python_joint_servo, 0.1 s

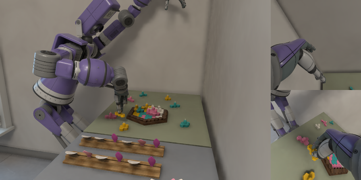R joints 98 91 -81 118 120 -64 -76, 346 -296 867, 0 0 -100, -2 100 0, 7, tips 15 36 125, 24 58 126, 6 59 125, -11 41 60. L joints 157 6 -40 28 42 -98 30, 634 136 1400, 22 -21 -95, -96 -22 -18, 96, tips 15 12 123, 21 -106 124, 4 -106 125, -13 -107 122. Torso joints 369. Base. Camera 507 -1271 1251, -8 96 -27, 100 9 1
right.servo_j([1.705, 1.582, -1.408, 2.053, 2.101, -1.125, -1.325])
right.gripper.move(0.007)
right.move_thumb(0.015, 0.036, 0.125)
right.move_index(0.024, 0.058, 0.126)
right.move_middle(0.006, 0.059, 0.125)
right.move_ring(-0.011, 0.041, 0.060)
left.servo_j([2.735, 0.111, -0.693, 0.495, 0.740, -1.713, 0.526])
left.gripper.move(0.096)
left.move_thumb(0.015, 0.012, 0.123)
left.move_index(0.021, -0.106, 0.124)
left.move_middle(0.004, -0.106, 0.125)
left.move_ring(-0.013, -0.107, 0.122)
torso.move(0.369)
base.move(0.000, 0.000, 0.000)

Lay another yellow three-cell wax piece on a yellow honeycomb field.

right.servo_j([1.719, 1.427, -1.369, 1.964, 2.057, -1.139, -1.221])
right.gripper.move(0.000)
right.move_thumb(0.016, 0.042, 0.123)
right.move_index(0.024, 0.055, 0.125)
right.move_middle(0.006, 0.057, 0.124)
right.move_ring(-0.010, 0.041, 0.060)
left.servo_j([2.734, 0.113, -0.693, 0.499, 0.741, -1.715, 0.527])
